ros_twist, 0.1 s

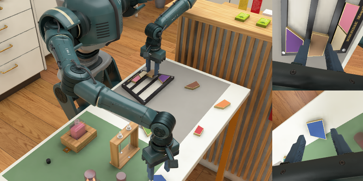R 597 -368 54, 0 -2 -100, -38 -92 2, 55. L 261 120 46, 1 0 -100, -100 3 -1, 33. Base. Camera 917 -964 911, -45 65 -61, 82 57 0

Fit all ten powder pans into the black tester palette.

right_twist: {linear: {x: -0.001, y: 0.002, z: -0.006}, angular: {x: 0.00, y: 0.00, z: 0.00}}
right_gripper: {position: 0.055}
left_twist: {linear: {x: 0.003, y: -0.004, z: -0.031}, angular: {x: 0.01, y: 0.06, z: -0.03}}
left_gripper: {position: 0.025}
cmd_vel: {linear: {x: 0.000, y: 0.000}, angular: {z: 0.00}}
